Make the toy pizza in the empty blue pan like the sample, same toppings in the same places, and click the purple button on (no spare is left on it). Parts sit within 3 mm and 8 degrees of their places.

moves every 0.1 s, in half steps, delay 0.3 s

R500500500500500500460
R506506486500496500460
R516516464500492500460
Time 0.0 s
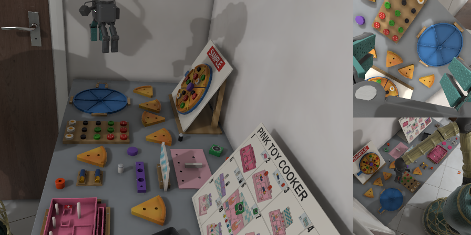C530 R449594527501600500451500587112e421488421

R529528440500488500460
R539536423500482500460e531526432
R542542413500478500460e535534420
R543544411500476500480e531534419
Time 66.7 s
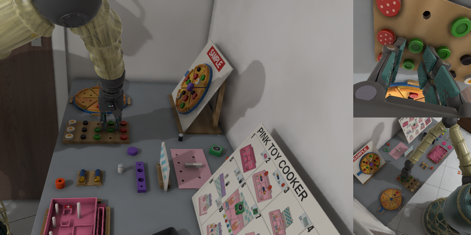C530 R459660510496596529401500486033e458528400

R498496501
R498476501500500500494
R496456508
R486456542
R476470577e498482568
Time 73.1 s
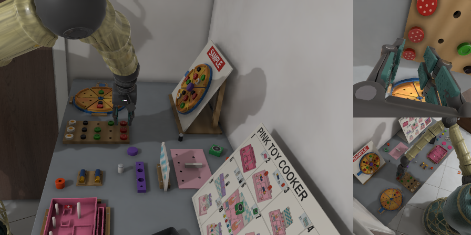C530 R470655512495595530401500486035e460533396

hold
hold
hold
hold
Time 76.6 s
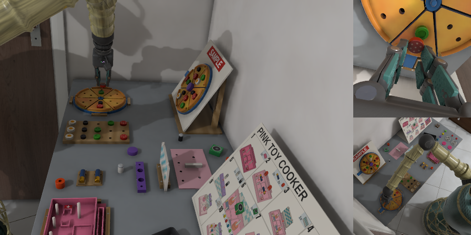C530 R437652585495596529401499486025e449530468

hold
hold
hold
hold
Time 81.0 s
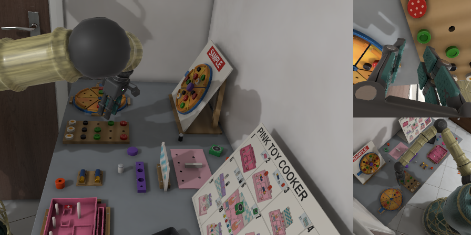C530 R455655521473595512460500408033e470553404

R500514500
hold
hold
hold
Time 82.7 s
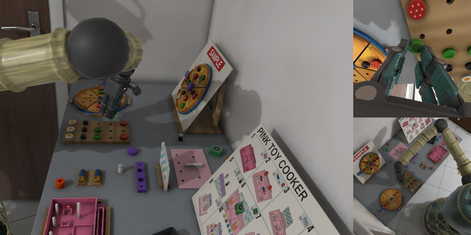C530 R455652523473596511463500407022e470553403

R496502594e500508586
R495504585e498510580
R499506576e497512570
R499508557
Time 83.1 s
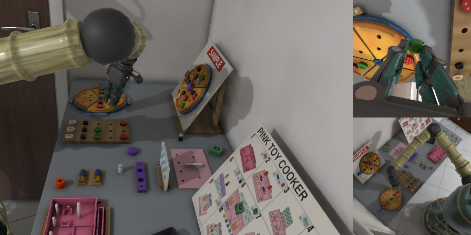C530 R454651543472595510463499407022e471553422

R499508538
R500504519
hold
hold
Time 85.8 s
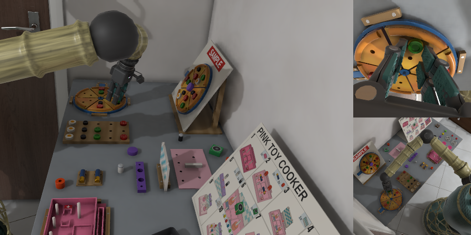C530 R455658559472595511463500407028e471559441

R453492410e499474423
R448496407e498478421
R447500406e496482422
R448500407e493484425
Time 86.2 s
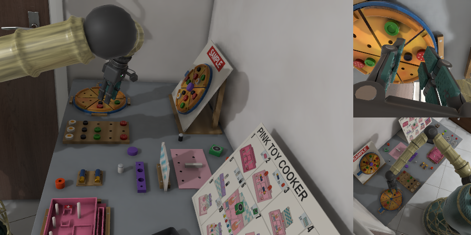C530 R448653547473596512463501407035e470553431

R447500406e490486423
R447502406e488488422
R448506409e489494426
R453510416e489498432
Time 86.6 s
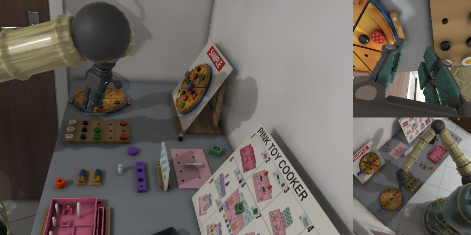C530 R436653526473596512463501407035e469549413

R462512432e491500446
R472514450e495506464
R486520475
R496524493
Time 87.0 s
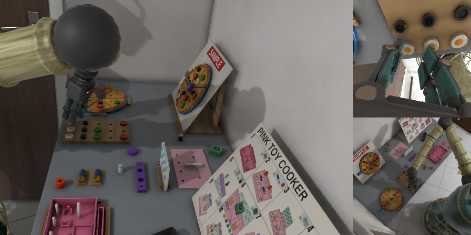C530 R425654507473595512463501407035e466547396

R498520501
R500514500
R500508500
hold
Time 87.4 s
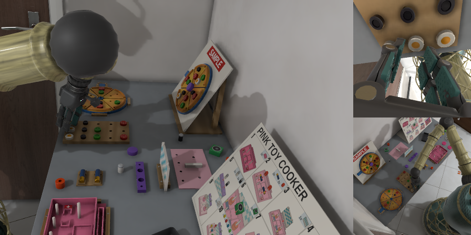C530 R423658502472595511463500407035e466548392

hold
hold
hold
R500500500500500500485
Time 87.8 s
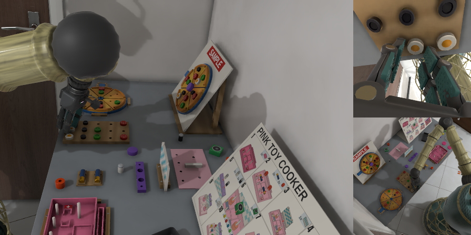C530 R423660502472595511463500407035e467549393

hold
hold
hold
R498496501
R498478501500500500494
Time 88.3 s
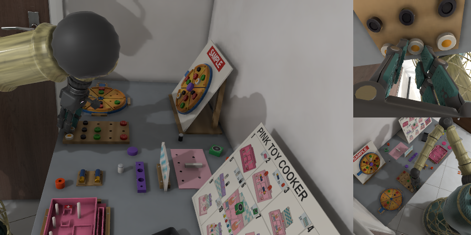C530 R423660502472595511463500407025e467549393

R502462506
R512460530e498486513
R523466560e505492542
R532482580e508496567
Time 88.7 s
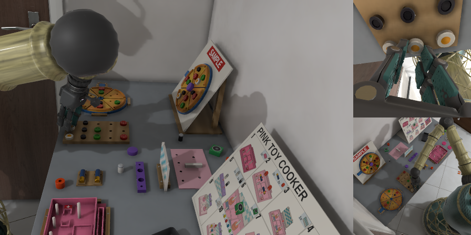C530 R423657502472595511463500407024e466548392

R534492588e510502579
R535498590e511508581
R535500592e510510579
R535502592e508514577
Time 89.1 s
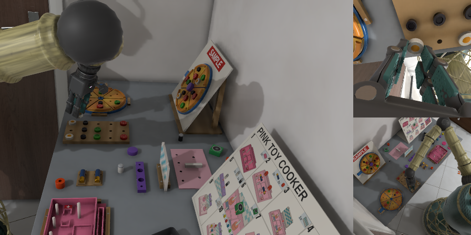C530 R428651516472595510463499407024e467545401

R536500594e504512578
R535502592e503516577
R535502590e501518575
R533506584e499520571
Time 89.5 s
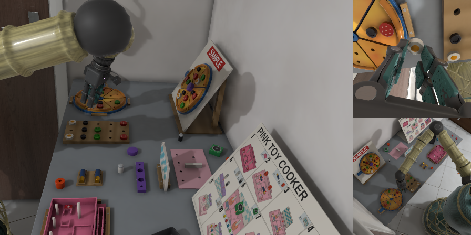C530 R436651536472595510463499407024e469548419

R530508574e497520564
R522508556e498518547
R514508538
R508504518
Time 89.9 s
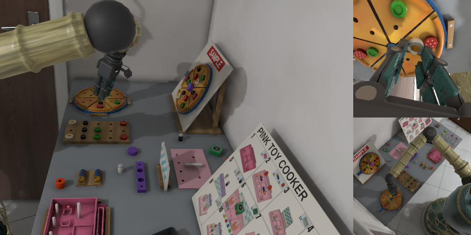C530 R444651555472595510463499407024e469552436

hold
hold
hold
R502510499
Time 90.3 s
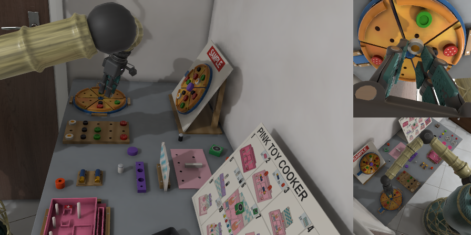C530 R447653562472595511463500407024e469555444

R504518499
R504518499
R502514499
R497512499
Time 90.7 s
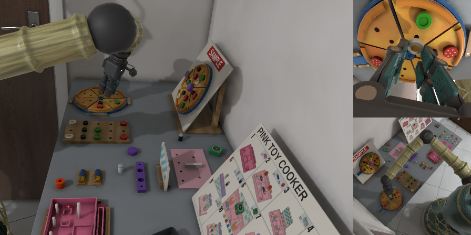C530 R447654562472595511463500407024e469555444

R497514499
R500512500
R500510500
hold
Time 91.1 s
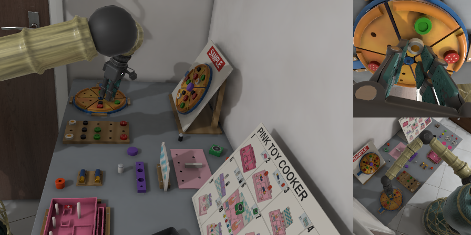C530 R447657562472595511463500407024e469557444

hold
hold
R500500500500500500510
R500498500500500500505
hold
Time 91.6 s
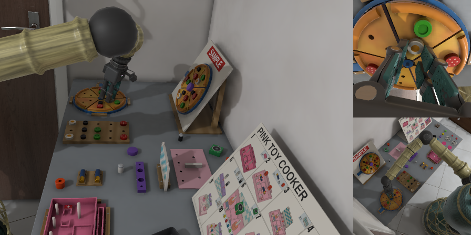C530 R447659562472595511463500407024e470557444

hold
hold
hold
hold
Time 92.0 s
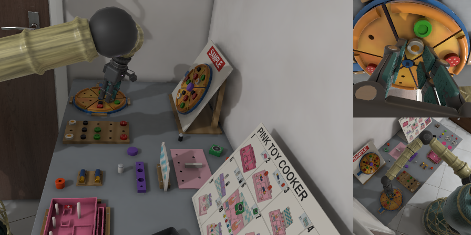C530 R447659562472595511463500407030e470557444

R496482495
R493466485500500500497e499482477
R486468456e502478453
R479482427e504476432
R472492410e503478422
R469496407e501482418
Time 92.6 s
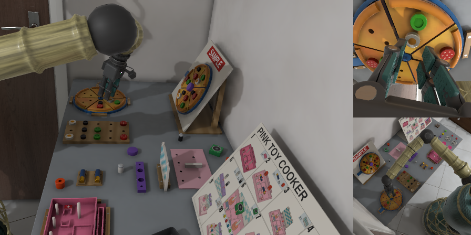C530 R446654559472595511463500407027e469555442

R470498405e499484416
R470502405e497488417
R469506409e496494422
R473510414e494496428
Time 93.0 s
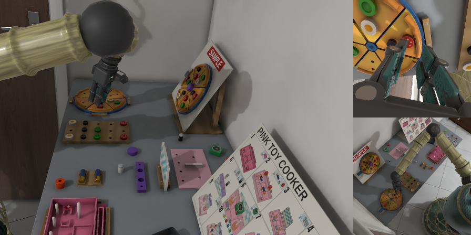C530 R440652540473595512463501407027e470550425

R478512431e495500443
R485514452e498504461
R492518475e502508485
R498522492e503510503
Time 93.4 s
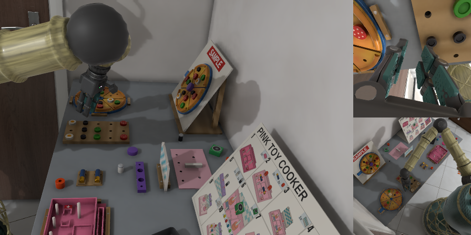C530 R434654520473595512463501407027e469548408

R498520501e503506510
R500514500e502506508
R500506500e503506501
hold
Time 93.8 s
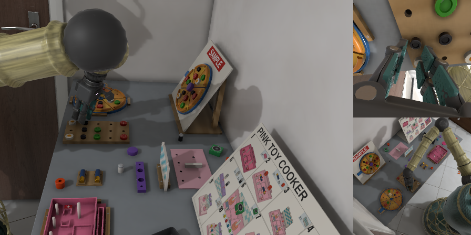C530 R432658515472595511463500407027e469550403

hold
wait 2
R499500503
hold
hold
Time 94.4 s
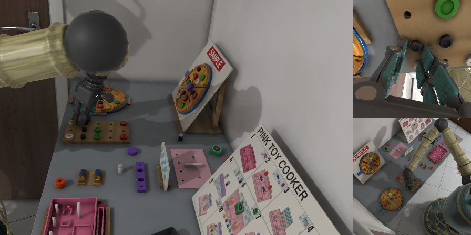C530 R432660515472595511463500407027e469551403

hold
R500500500500500500486
hold
hold
hold
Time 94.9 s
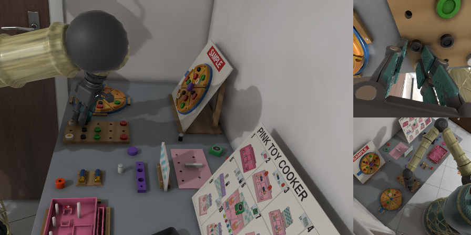C530 R432660516472595511463500407027e469551404

R498496501
R498478501500500500493
R499460504499500498504
R494458535
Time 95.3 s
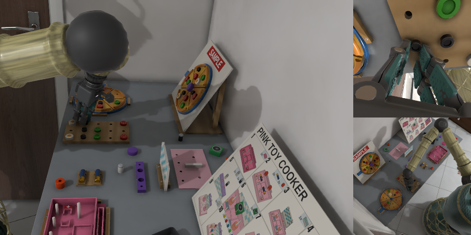C530 R432660516472595511463500407018e469551404

R490468568e500488561
R487482590
R485494597
R483498600
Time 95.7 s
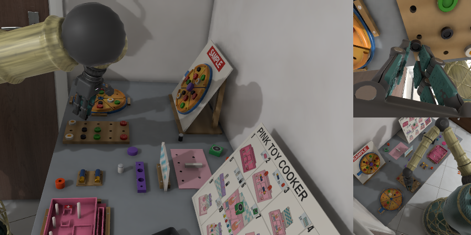C530 R432653519473596511463501407018e468546405

R484500602e498510595
R486500601
R487502598
R485504593
